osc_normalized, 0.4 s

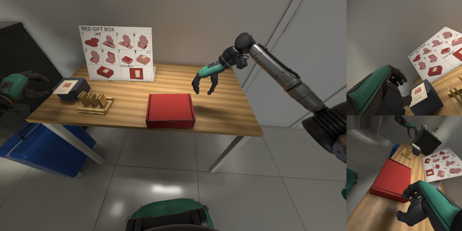R 569 -206 893, -9 -1 -100, 33 94 -4, 36, tips 15 21 124, 21 72 125, 4 73 125, -12 73 122, -27 75 109. L 650 485 909, 73 -6 -68, -68 6 -73, 36, tips 15 -22 124, 21 -73 126, 4 -72 125, -13 -73 121, -28 -75 109. Base. Camera 158 -10 1246, 63 -9 -77, -12 -99 2

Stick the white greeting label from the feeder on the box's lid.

[-0.001, 0.002, 0.001, 0.000, 0.000, 0.000, 0.24, 0.000, 0.000, 0.000, 0.000, 0.000, 0.000, 0.000, 0.000, 0.000, 0.000, 0.000, 0.000, 0.000, 0.000, 0.000, 0.004, 0.018, -0.006, 0.004, -0.007, -0.001, 0.25, 0.000, 0.000, 0.000, 0.000, 0.000, 0.000, 0.000, 0.000, 0.000, 0.000, 0.000, 0.000, 0.000, 0.000, 0.000, 0.000, 0.000, 0.000]
